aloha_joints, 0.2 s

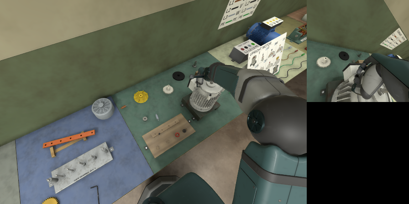R joints -52 40 87 16 7, 459 533 1000, -5 5 -100, 69 72 0, 5, tips 15 32 108, 18 59 108, 7 45 63. Torso joints 671. Base. Head 58 58. Camera -24 231 1609, 28 45 -85, 85 -53 0
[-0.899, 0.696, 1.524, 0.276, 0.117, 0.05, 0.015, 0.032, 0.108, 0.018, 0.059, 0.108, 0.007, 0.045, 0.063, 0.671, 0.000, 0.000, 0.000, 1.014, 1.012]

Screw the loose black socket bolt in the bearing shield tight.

[-0.896, 0.698, 1.528, 0.266, 0.184, 0.00, 0.022, 0.058, 0.089, 0.023, 0.038, 0.093, 0.007, 0.044, 0.063, 0.671, 0.000, 0.000, 0.000, 1.012, 1.011]
